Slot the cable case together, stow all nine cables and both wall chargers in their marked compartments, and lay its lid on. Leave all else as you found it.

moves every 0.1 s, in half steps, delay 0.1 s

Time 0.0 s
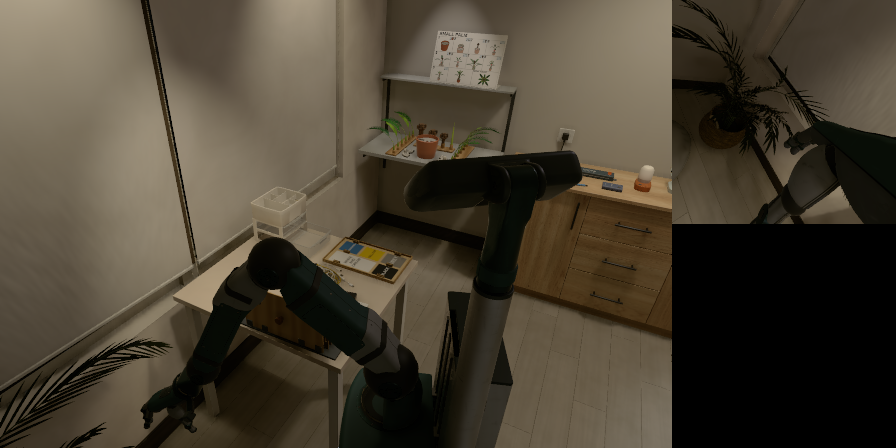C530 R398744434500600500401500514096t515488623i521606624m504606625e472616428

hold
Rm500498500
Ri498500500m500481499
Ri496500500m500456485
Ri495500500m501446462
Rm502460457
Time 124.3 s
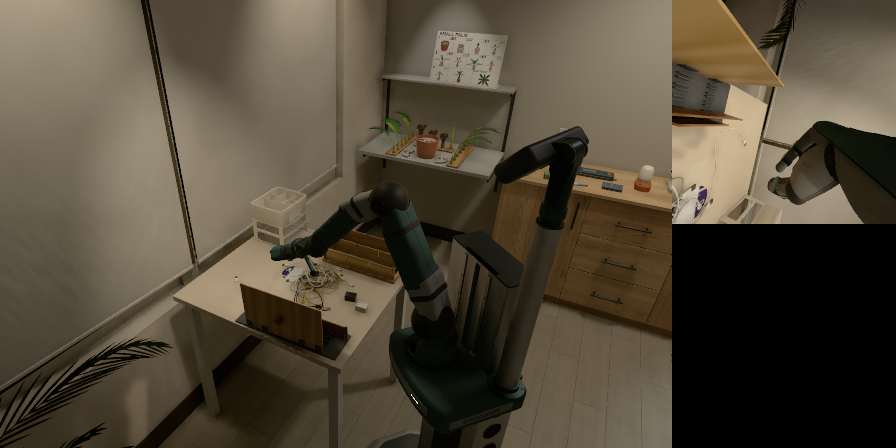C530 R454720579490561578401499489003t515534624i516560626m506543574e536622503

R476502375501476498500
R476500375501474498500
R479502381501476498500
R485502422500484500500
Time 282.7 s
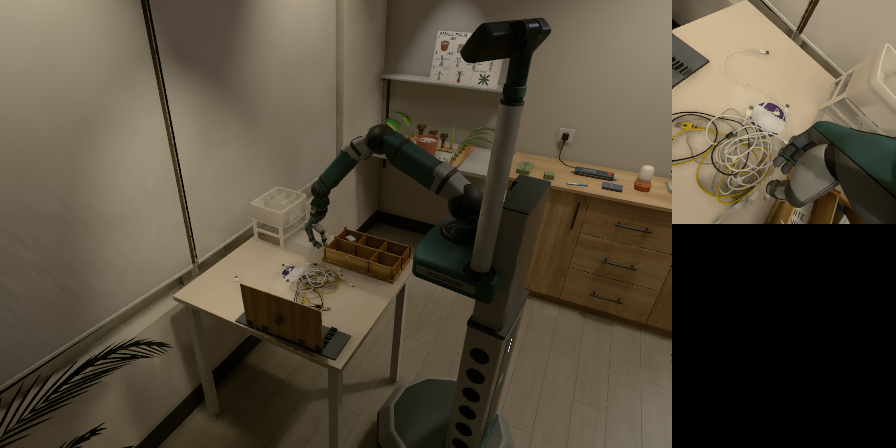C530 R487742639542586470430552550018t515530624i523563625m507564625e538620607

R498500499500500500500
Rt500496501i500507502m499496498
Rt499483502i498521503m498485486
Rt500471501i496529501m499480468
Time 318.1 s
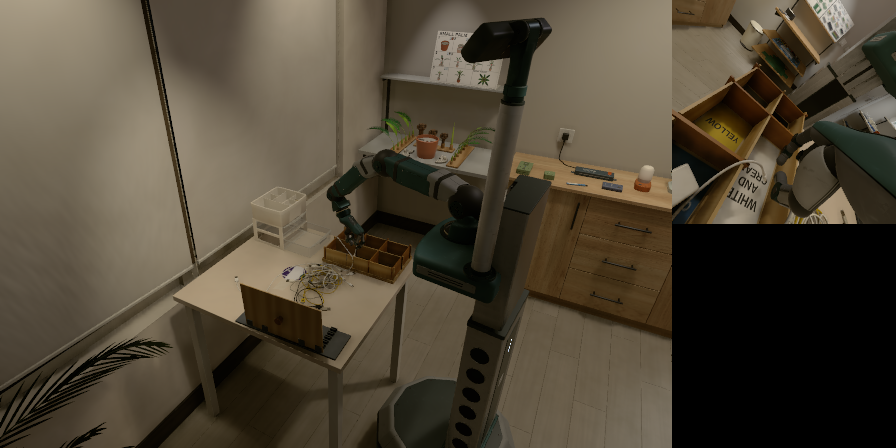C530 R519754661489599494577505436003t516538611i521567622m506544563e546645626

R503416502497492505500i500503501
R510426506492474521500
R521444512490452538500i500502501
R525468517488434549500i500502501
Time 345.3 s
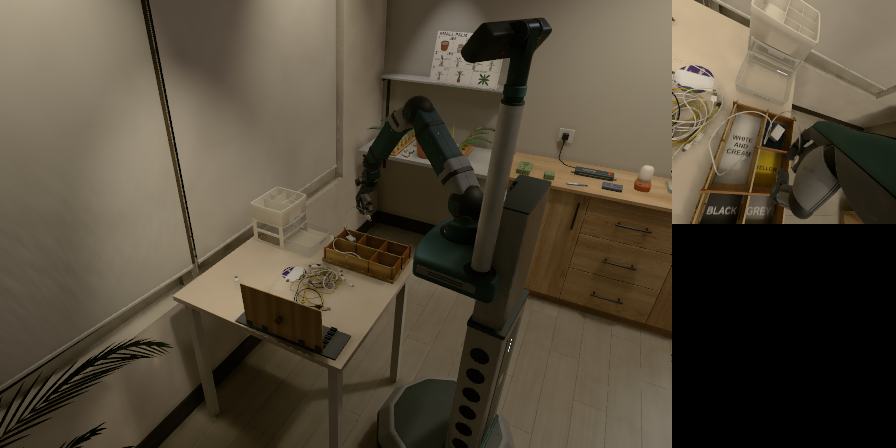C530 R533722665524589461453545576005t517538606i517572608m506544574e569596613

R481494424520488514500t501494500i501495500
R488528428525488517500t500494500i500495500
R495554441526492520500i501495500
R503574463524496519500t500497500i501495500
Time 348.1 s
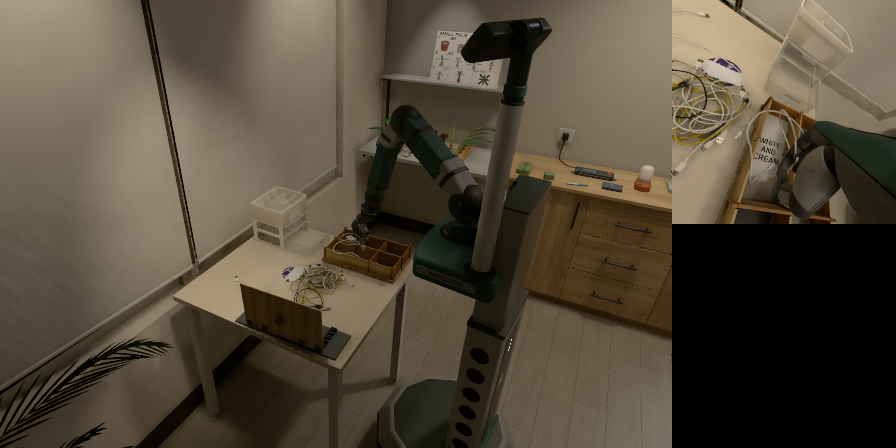C530 R528752652521594472443535575000t517541608i519551609m506544574e557613621

R490564513516500512500t502508495i502493495m500500497
R486560513526500520500t502510494i502491494
R484558516529500522500m500500497
R483560518529500522500i499492495m500500497
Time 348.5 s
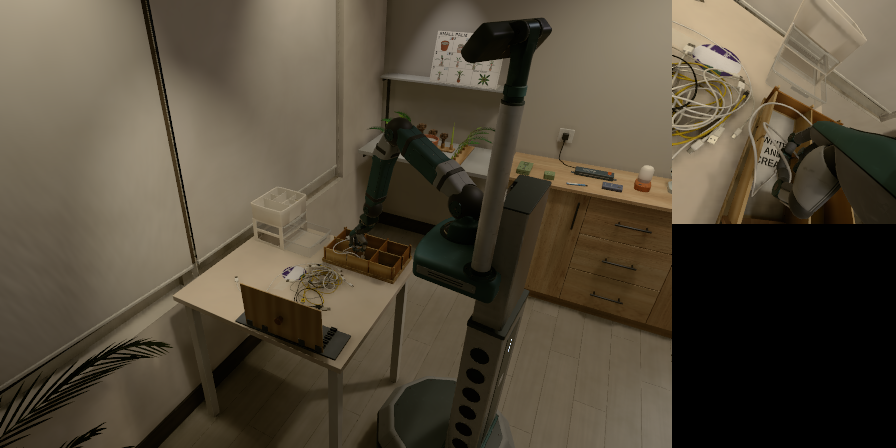C530 R526764654515597480441525577000t517542607i522550608m506544572e554621624

R483558518526500520500t502508495m500500497
R488538512518500513500m500500497
R494514506m500500497
R500502500503500502500m500500497
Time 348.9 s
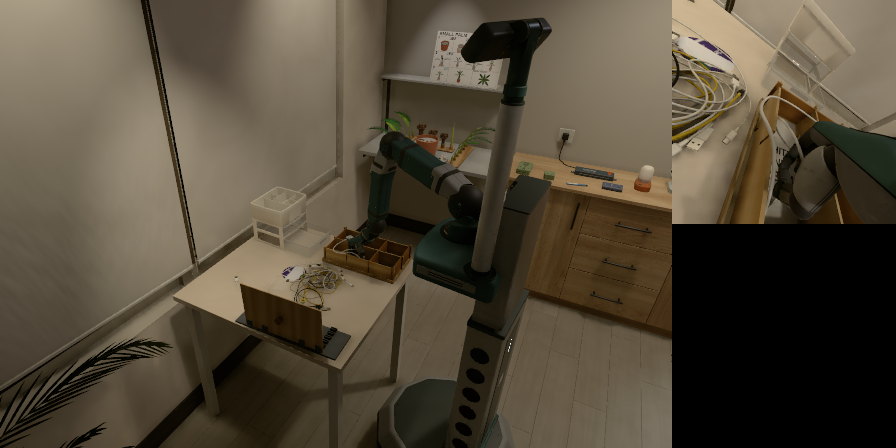C530 R522775658503600497439504579000t516541607i519551608m506544568e551634627

Rm500500497
Rm500500497
Rm500501498
Rm500501498
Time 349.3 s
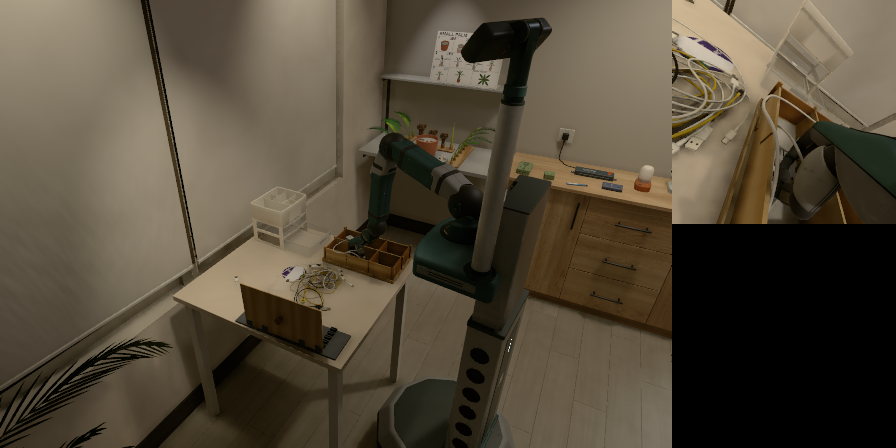C530 R522775658502600497439503579000t516541607i519551608m507544563e551635627

hold
hold
hold
hold
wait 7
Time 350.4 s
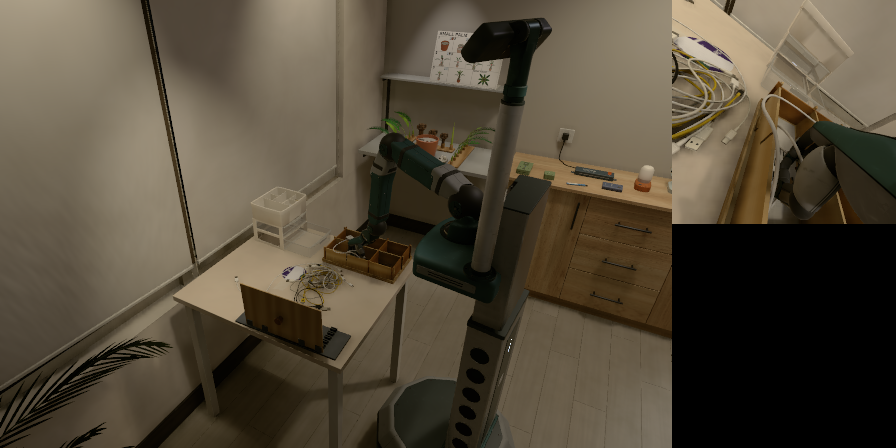C530 R522775658502600497439503579000t516541607i519551608m507545563e551635627

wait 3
Rt499498502i501497500m499498501
Rt496491505i501499501m499500503
Ri500505503m500500503
Rt496493504i500505503m500500504
Rt497494504i500506503m500500504
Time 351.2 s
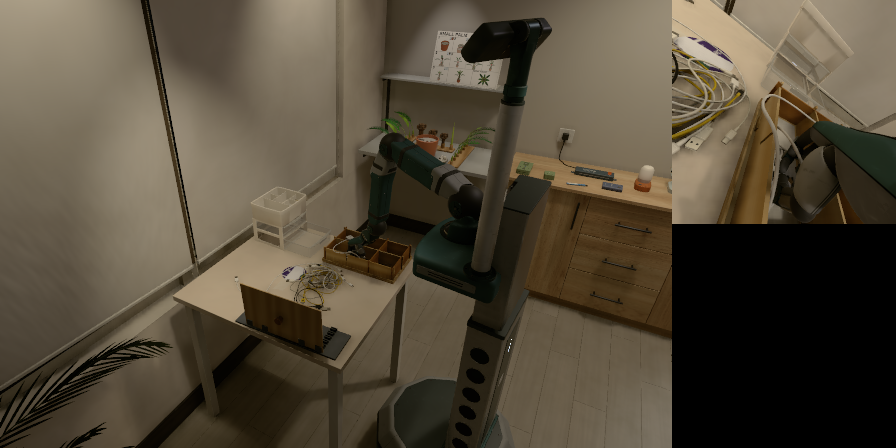C530 R522775658502600497439503579000t513535611i520551610m506544565e551635627

Rt498495504i501506503m499500504
Rt498495504i501506503m500500504
Rt498494503i501505502m500500504
Rt497493503i500503502m500501504
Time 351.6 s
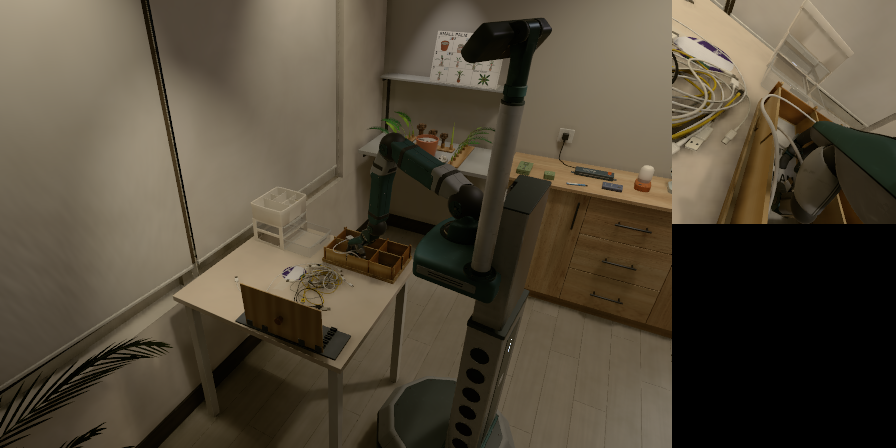C530 R522775658502600497439503579010t510527617i521560614m506544571e551635627

Rt497493503i500502502m500501504
Rt497493502m500501504
Rt497494502i500502502m500501504
Rt497495502m500501504
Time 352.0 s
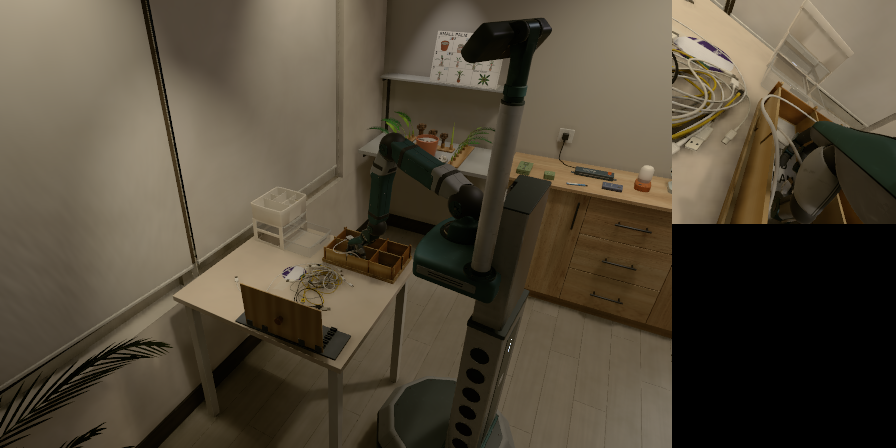C530 R522775658502600497439503579020t507519620i521563617m506545575e551635627

Rt498496502i500502502m500501504
R498494499t499496501i500502501m500501504
R500486500t499497501i500502501m500502504
R500474500i500502502m500502504
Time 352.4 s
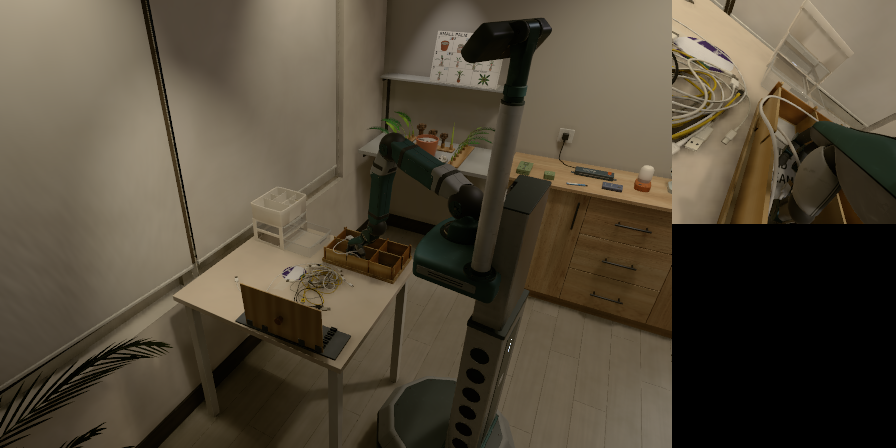C530 R522775658502600497439503579027t504513622i521565619m506546580e551634627

R499462502t499498500i500502501m500502504
R499448502t499498500i500502501m500502504
R500436500i500502501m500502504
R500424500m499502504
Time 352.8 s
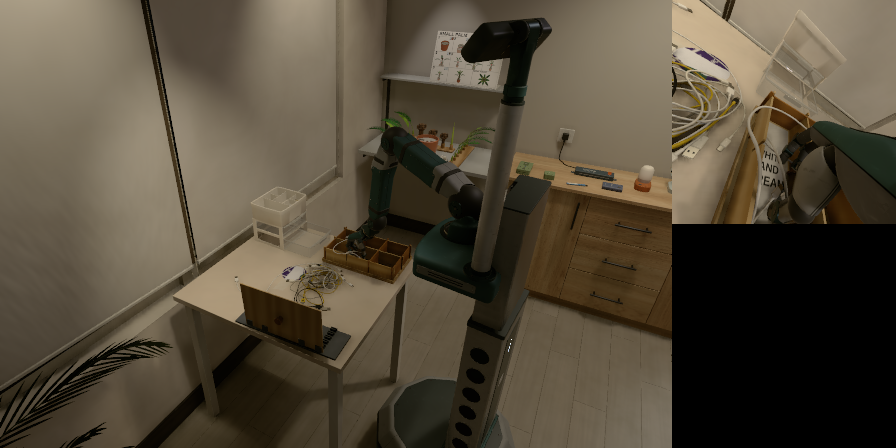C530 R522766658502600497439503579034t503510622i521568620m506549586e553624625

R500416500i500501501m499503504
R500410500i500501501m500503504
R500410500i500502501m500503504
R512420516487504490500i500502501m500503504
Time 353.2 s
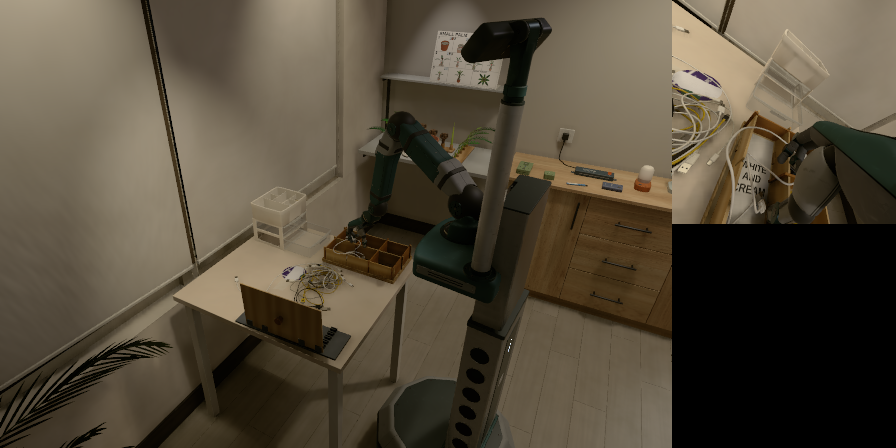C530 R522748658502600498439503579037t502509623i521570622m505552592e558608618

R532434540467512476500m500503504
R552450565450518466500i500502501m499503504
R565464579438522459500m500504504
R555476564447516467500m500504504
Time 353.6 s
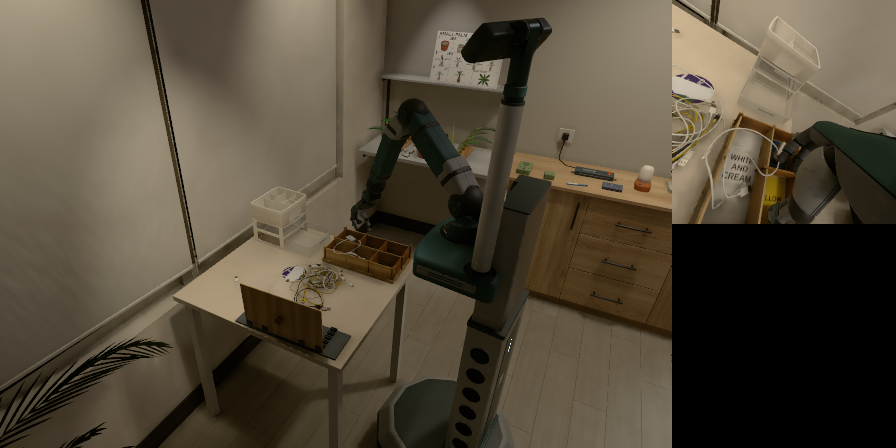C530 R529736664514597478447526581040t502509623i521572623m505555596e564602617

R532488532472508484500i500502501m500504503
Rm500503503
Rm500502503
Ri500502501
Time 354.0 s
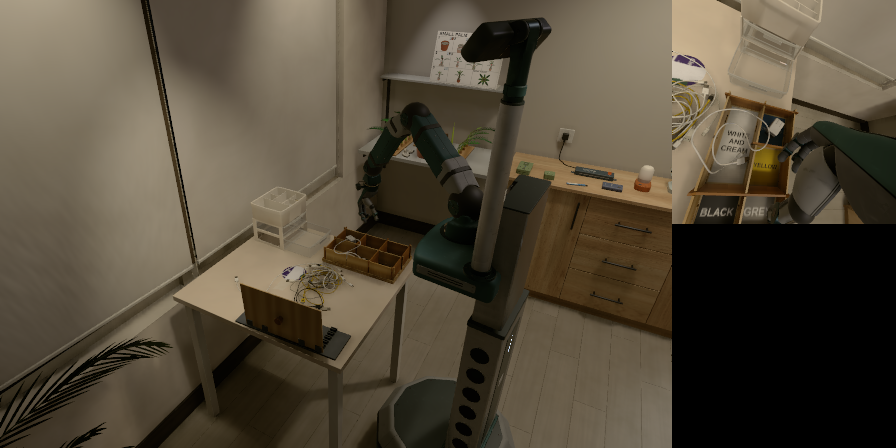C530 R536733672525586455458551575043t502509623i521575624m504560601e567607623

Rm500501502
Ri500502501m500501502
R499500502m500501502
Rm500501502
